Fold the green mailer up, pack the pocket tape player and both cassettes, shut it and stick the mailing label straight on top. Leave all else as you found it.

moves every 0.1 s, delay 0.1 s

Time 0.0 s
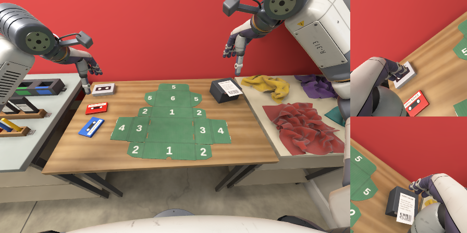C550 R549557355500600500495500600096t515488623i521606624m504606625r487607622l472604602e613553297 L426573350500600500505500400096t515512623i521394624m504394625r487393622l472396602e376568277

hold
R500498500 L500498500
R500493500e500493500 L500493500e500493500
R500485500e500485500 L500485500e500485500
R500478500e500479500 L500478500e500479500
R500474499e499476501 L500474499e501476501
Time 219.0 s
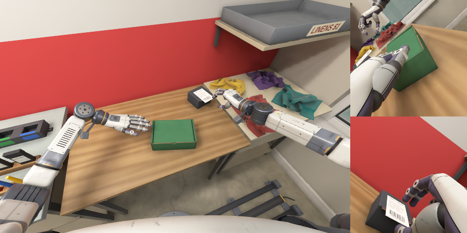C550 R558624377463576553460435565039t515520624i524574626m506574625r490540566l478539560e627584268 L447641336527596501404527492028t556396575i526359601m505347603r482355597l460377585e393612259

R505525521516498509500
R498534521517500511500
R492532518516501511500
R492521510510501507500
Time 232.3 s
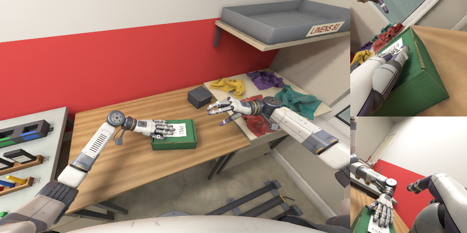C550 R545610337421561496439421498096t515488623i523602626m507606625r490540566l479539559e624590268 L475651337531595503405531492029t556396575i526357598m504347603r483356599l460377585e407620263

L532493502m500502503r499499499
L536499502m500500501r500498498
L522506501m500498498
L508510500m501499499
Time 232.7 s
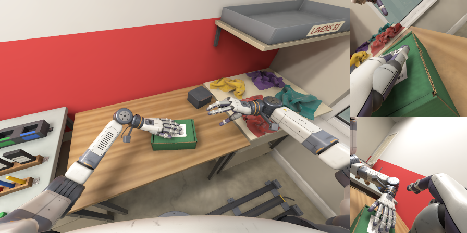C550 R544610337421561496439421498096t515488623i523602626m507606625r490540566l479539559e624590268 L485649337528596501404528491027t556396575i526359600m504350606r481356598l460377585e412621266

L502512500m501499499
L501510500m501500500r501500500
Lm500501501
L500500499i501499498m500502502
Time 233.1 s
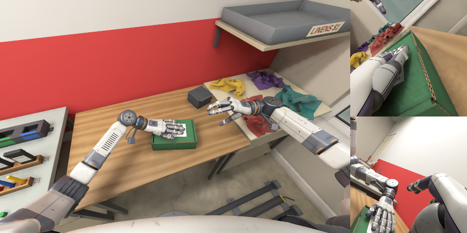C550 R545610337421561496439421498096t515488623i523602626m507606625r490540566l479539559e624590268 L488652338529596502405529491030t556396575i526357598m505345600r482354596l460377585e414622266

L498489499i501499498
L489476499m500502502
L477466499i500497495
L463466498i500497496
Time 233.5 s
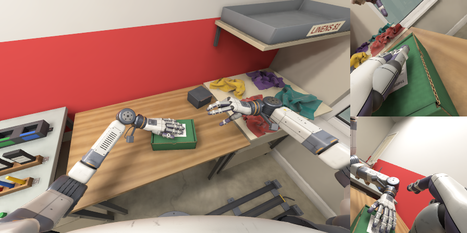C550 R544610337421561496439421498096t515488623i523602626m507606625r490540566l479539559e624590268 L486647337528596501404528491029t556396575i527358599m504347602r483355597l460377585e412620266

L452472498
L447477498i500498498
R500500500 L446479498
L460484498
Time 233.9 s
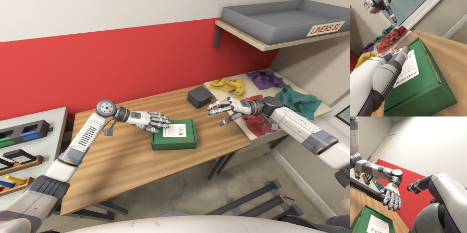C550 R545610337421561496439421498096t515488623i523602626m507606625r490540566l479539559e624590268 L468635336527596502404527491029t556396575i527357598m504347602r483355598l460377585e401615265

L481492499i500498497
hold
hold
hold
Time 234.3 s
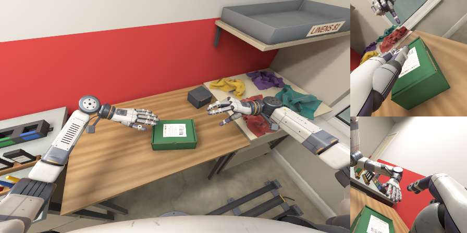C550 R545610337421561496439421498096t515488623i523602626m507606625r490540566l479539559e624590268 L457631336527596501404527491029t556396575i527356597m504347602r483355598l460377585e395612263

Li500498498
hold
L500500500i500498497
R501500499
